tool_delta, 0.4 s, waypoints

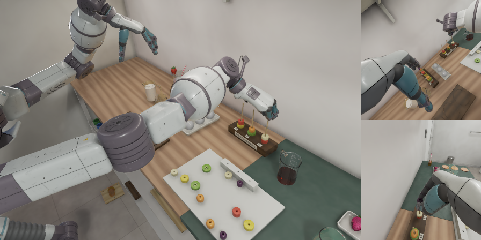R 278 572 745, 40 88 26, 55 0 -84, 4, tips 22 41 153, 24 75 155, 9 56 78. L -215 357 955, 0 100 0, -95 0 -32, 119, tips 21 14 152, 30 -130 154, 6 -130 154. Base. Camera 756, -7 60 80, 99 11 0

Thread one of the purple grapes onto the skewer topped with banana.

R497500509500499501496t504524492i504476490m500499501 L500499501500500500500 B500500500
